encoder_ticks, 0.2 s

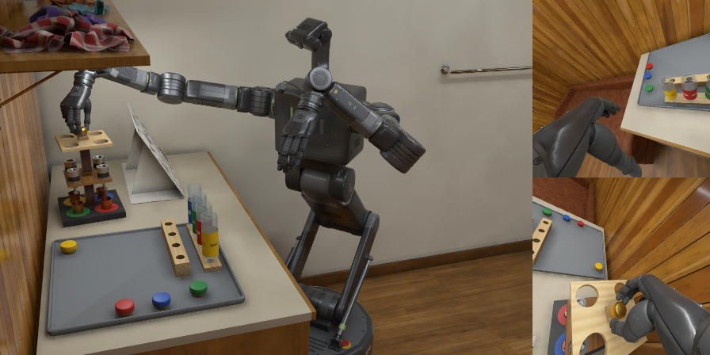R joints 107 57 -67 34 89 -86 -39, 555 -588 1112, 0 0 -100, 96 28 0, 34, tips 15 23 124, 23 72 125, 6 71 125, -10 40 66, -22 39 60. L joints 93 34 -52 105 63 -110 56, 499 149 1135, -1 0 -100, -100 0 1, 96, tips 15 12 123, 21 -106 124, 4 -106 125, -13 -107 122, -28 -104 102. Torso joints 264. Base. Camera 1766 796 1665, -80 -46 -38, -50 86 1
3261,2694,1285,2433,3061,1071,1608,34,15,23,124,23,72,125,6,71,125,-10,40,66,-22,39,60,3104,2436,1453,3245,2761,799,2685,96,15,12,123,21,-106,124,4,-106,125,-13,-107,122,-28,-104,102,264,0,0,2048

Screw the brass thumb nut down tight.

3262,2692,1285,2431,3058,1073,1613,26,15,27,124,23,69,125,6,66,125,-10,40,66,-21,39,60,3104,2436,1453,3245,2761,799,2685,96,15,12,123,21,-106,124,4,-106,125,-13,-107,122,-28,-104,102,264,0,0,2048
